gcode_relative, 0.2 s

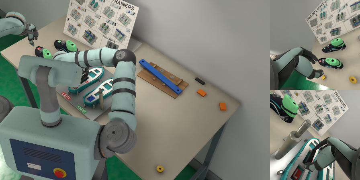R 486 65 69, 0 0 -100, 87 -50 0, 32, tips 13 8 104, 13 68 106, 5 38 52. L 521 298 212, -1 0 -100, -98 -20 1, 31, tips 13 -18 104, 18 -61 105, 3 -61 105. Base. Camera -444 -414 1195, 62 15 -77, 24 -97 1

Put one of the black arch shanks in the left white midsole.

T1 G91 G1 X0.3 Y0.0 Z-3.0 A0.0 B0.0 C0.0 S16.8
